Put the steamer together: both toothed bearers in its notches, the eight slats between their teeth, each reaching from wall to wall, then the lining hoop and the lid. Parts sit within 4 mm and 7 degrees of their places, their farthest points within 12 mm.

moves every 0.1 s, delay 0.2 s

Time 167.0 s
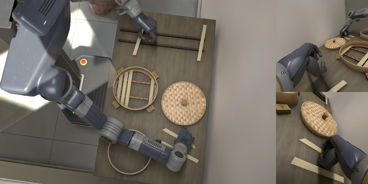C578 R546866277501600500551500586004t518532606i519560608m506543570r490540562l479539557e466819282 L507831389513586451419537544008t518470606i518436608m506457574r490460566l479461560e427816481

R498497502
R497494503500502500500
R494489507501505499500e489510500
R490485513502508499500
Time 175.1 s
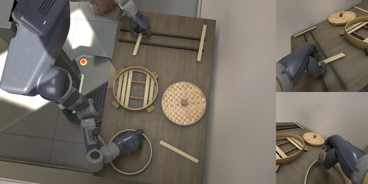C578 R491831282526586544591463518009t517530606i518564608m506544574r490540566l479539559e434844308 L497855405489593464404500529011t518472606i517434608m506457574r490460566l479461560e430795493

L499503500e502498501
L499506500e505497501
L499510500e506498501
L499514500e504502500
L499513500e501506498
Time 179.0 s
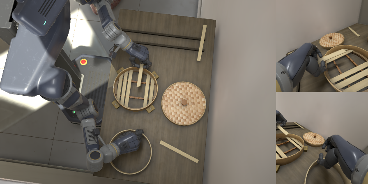C578 R491831282526586544591463518009t517530606i518564608m506544574r490540566l479539559e434844308 L500841353515590460404523517004t518468607i518440608m506457569r490459561l478460555e446843441

L499511469499499496500
L501508479499499496500
L501504487
L501501495
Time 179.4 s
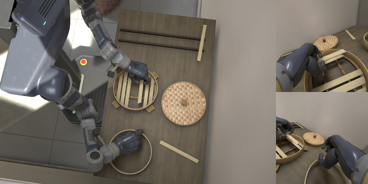C578 R491831282526586544591463518009t517530606i518564608m506544574r490540566l479539559e434844308 L500847337521589459405529514004t518468607i518440608m506457569r490459561l478460555e432846425

hold
hold
hold
hold
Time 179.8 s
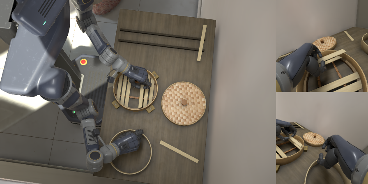C578 R491831282526586544591463518009t517530606i518564608m506544574r490540566l479539559e434844308 L501848335523588459406531513004t518468607i518440608m506457569r490459561l478460555e430846422

hold
hold
L499500502
hold
hold
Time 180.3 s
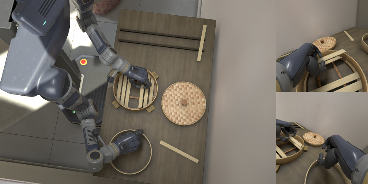C578 R491831282526586544591462518009t517530606i518564608m506544574r490540566l479539559e434844308 L501848335523588459406531513004t518468607i518440608m506457569r490459561l478460555e431846423

hold
L498503501500499501500
L497507501499499503500
L498514501499499503500
L499521501499500502500
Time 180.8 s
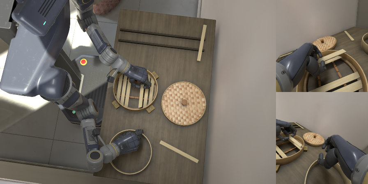C578 R491831282526586544591462518009t517530606i518564608m506544574r490540566l479539559e435844308 L500849335522588459405529512004t518468607i518440608m506457569r490459561l478460555e432846424

L500522501
L501519501500500501500e510498510
L500513501e502499504
L499508501
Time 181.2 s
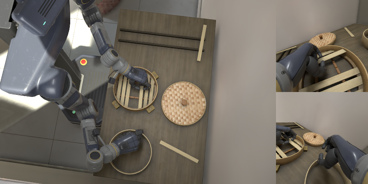C578 R491831282526586544591463518009t517530606i518564608m506544574r490540566l479539559e434844308 L501859335519589458404526512004t518468607i518440608m506457569r490459561l478460555e439845431

L498504501
L498501501i500502499
Lt500499500i500501500
Lt500501501i500499500
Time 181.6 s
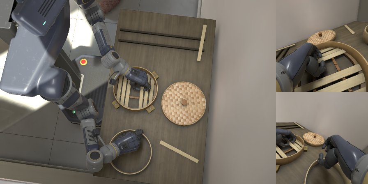C578 R491831282526586544591462518009t517530606i518564608m506544574r490540566l479539559e434844308 L500861335519589458404526512004t518467606i518440608m506457569r490459561l478460555e440845432

Lt500503501i500498500
Lt500504500
Lt500502500
Li500498500m500500502r500500502l500500501
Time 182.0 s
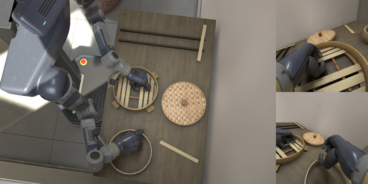C578 R491831282526586544591462518009t517530606i518564608m506544574r490540566l479539559e434844308 L500861335519589458404526512007t518470607i518438608m506457569r490459561l478460555e440845432

Lm500500504l500500502
Lm500500504r500501503
Li500500499m500500503r500500502l500500502
Lm500500502r500500502
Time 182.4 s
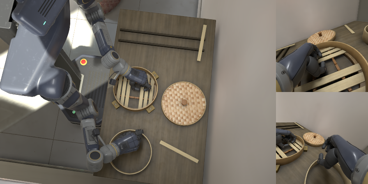C578 R491831282526586544591462518009t517530606i518564608m506544574r490540566l479539559e434844308 L500861335519589458404526512009t518470607i518436608m506457572r490460563l478460557e440845432

Rt500498500i500502500 Lr500500502
R502501500499499500500 L499497502l501500501
R507503498497497501500 L500493505500501499500
R513505496495495502500 L501487512500502499500l501501501
R518507494494494502500 L503482519500504499500
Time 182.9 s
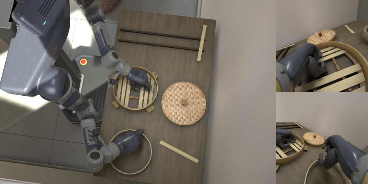C578 R492832281525587543591463521011t517528606i518565608m506544574r490540566l479539559e435844307 L500860336520589458404527512009t518470607i518436607m506457574r490460566l478460558e441845433

R524510492492492502500 L504477527500506498500
R529513490489490502500 L504473535500507498500
R531514489488488502500 L505471541500508498500
R532514489488488502500 L505472545500510497500
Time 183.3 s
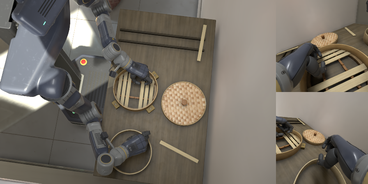C578 R501836278518591537589469534011t517528606i518565608m506544574r490540566l479539559e442841301 L502851345519588457406529518009t518470607i518436607m506457574r490460566l479461559e453839448

R532514489487488501500 L505474547500510497500
R531514489487488499500 L505477549499510497500
R531514488488487499500 L505480549499510497500
R531514488488487498500 L505483547500509498500
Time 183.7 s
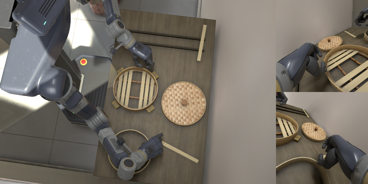C578 R515843272510597522581479555011t517528606i518565608m506544574r490540566l479539559e451836294 L504840365516587454411533531009t518470607i518436607m506457574r490460566l479461559e457818476

R531514488487487497500 L505486540500507498500
R531515488487487497500 L504489532499506498500
R530515489488486496500 L503492523499504499500
R528514489489487495500 L502495514500502499500
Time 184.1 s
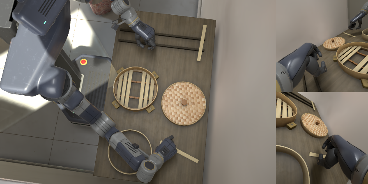C578 R531851266510599504565491575011t517528606i518565608m506544574r490540566l479539559e458828288 L506832385513586451417537542009t518470607i518436607m506457574r490460566l479461559e448789494

R524512490491489496500 L501498507500501499500
R519509492493491496500
R513506495495493497500
R507503497496496498500
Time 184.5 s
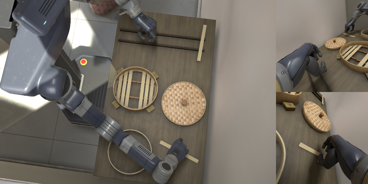C578 R543857261516598493550498586011t517528606i518565608m506544574r490540566l479539559e465821283 L507831389513586451419538544009t518470607i518436607m506457574r490460566l479461559e446781495

R503501499498498498500
hold
hold
hold
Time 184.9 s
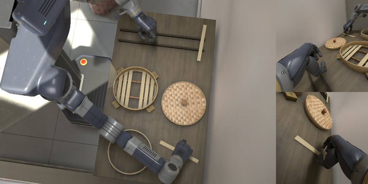C578 R545858260519598490547500588011t517528606i518565608m506544574r490540566l479539559e466820283 L507831389513586451419538544009t518470607i518436607m506457574r490460566l479461559e446781495

hold
hold
L499500499
hold
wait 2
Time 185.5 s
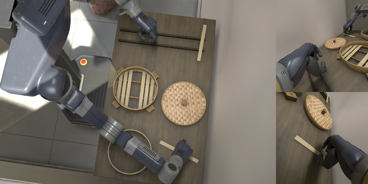C578 R545858260519598490547500588011t517528606i518565608m506544574r490540566l479539559e466820283 L507831389513586451419538544009t518470607i518436607m506457574r490460566l479461559e446782495

R499502500
R500505500
R500510500
R499513500 L499500500
R499513500
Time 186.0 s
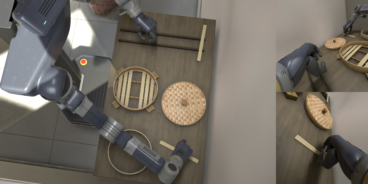C578 R546861260519598490547500588011t517528606i518565608m506544574r490540566l479539559e466820283 L507831389513586451419538544009t518470607i518436607m506457574r490460566l479461559e446782495

R499511500
R499507501
R499504501
hold
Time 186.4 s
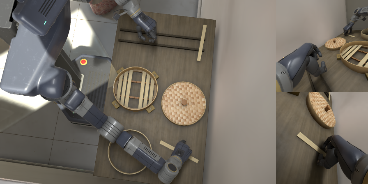C578 R545866260519598490547500588011t517528606i518565608m506544574r490540566l479539559e465820283 L507831389513586451418538544009t518470607i518436607m506457574r490460566l479461559e446782495

hold
Rt500504500i500496500
Rt500505500i500495500
Ri500495500
Rt500503500i501495500
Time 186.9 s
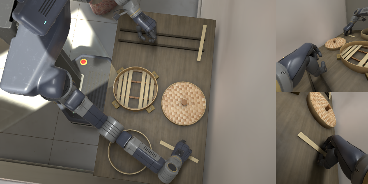C578 R546866260519598490547500588007t517531606i518563608m506544574r490540566l479539559e465820283 L507831389513586451418538544009t518470607i518436607m506457574r490460566l479461559e446782495

Ri501495500
Rt500499499i500498499m500500499r500500499
R499500500500500501500i500498498m500500497r500500497l500501498
Rt500503498i500496498l500500498
Rm500500497r500500497l500500497
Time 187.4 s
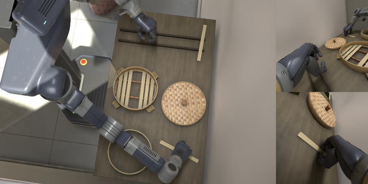C578 R546866260518598490547500588005t517531607i518560608m506544574r490540566l479539559e466820283 L507831389513586451419538544009t518470607i518436607m506457574r490460566l479461559e446782495

Rt500503499m500500497r500501498l500500498
Rr500501498l500501498
R499499500m500500498
R499496500
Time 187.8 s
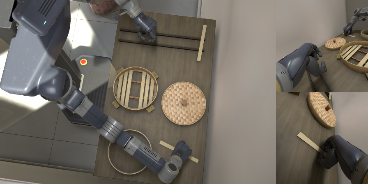C578 R545866260518598490547500588005t517532607i518560608m507544570r490540562l479539556e466820283 L507831389513586451419538544009t518470607i518436607m506457574r490460566l479461559e446782495

R499492501500502499500
R496487505500505499500
R492483511501507500500
R488479517501509500500
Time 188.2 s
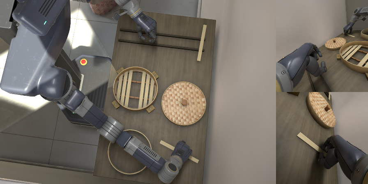C578 R545864260518598490549500587005t517532607i518560609m507544568r490541561l479540555e464822284 L507831389513586451418538544009t518470607i518436607m506457574r490460566l479461559e446782495

R484478524501512500500
R479478531501515499500
R476479536501517499500
R474480539501518499500
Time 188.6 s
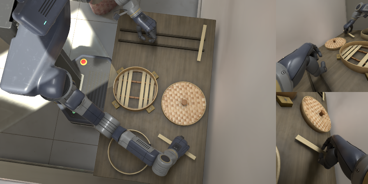C578 R538854271517598488565499576005t517532607i518560609m507544568r490541561l479540555e457832293 L507831389513586451418538544009t518470607i518436607m506457574r490460566l479461559e446782495

R473481541501518499500
R473483541501518499500
R473485541501518499500
R473489541501517499500
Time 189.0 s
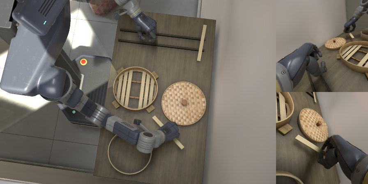C578 R528847286515598485581497559005t517532607i518560609m507544568r490541561l479540555e444841305 L507831389513586451419538544009t518470607i518436607m506457574r490460566l479461559e446782495

R472493542501517499500
R472497542501518499500
R472500542501518500500
R472502543501518500500
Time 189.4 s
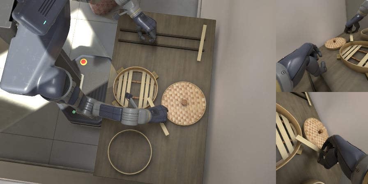C578 R516843304512598482594495535005t517532607i518560609m507544568r490541561l479540555e429845315 L507831389513586451418538544009t518470607i518436607m506457574r490460566l479461559e446782495

R472504542500518499500
R474505539500517499500
R477506534500516499500
R481507526500514499500
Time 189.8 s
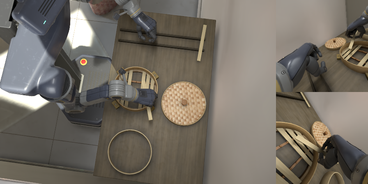C578 R503844323508598480599494509005t517532607i518560609m507544568r490541561l479540555e416846317 L507831389513586451418538544009t518470607i518436607m506457574r490460566l479461559e447782495

R486506519500511499500
R491506512501508499500
R495505506501505500500
hold
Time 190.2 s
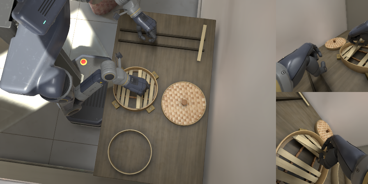C578 R496847334506597478599491490005t517532607i518560609m507544568r490541561l479540555e413845315 L507831389513586451418538544009t518470607i518436607m506457574r490460566l479461559e447782495

hold
R499500499500500500500
hold
hold
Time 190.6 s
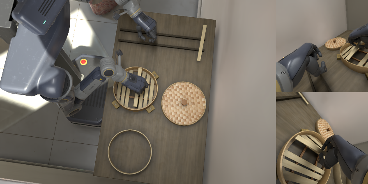C578 R495848335505598478599492487005t517532607i518560609m507544568r490541561l479540555e413845315 L507831389513586451418538544009t518470607i518436607m506457574r490460566l479461559e447782495

R498501499504500499500
R498502499508499499500
R497507498511498499500
R496511498512498498500
R497517498508499498500
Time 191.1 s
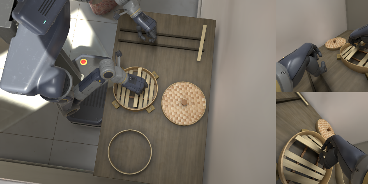C578 R495850335506599489599492487005t517532607i518560609m507544568r490541561l479540555e408845315 L507831389513586451418538544009t518470607i518436607m506457574r490460566l479461559e447782495

R498522499503500499500
R500521499
R500516499
R500510499
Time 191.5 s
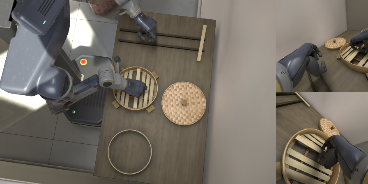C578 R494857335507600496599492488005t517532607i518560609m507544568r490541561l479540555e398842316 L507831389513586451419538544009t518470607i518436607m506457574r490460566l479461559e447782495

R499505499t501501499i501497498
Rt500501500i500499500
Rt500499500i500501500
R499500500t500497500i500502500
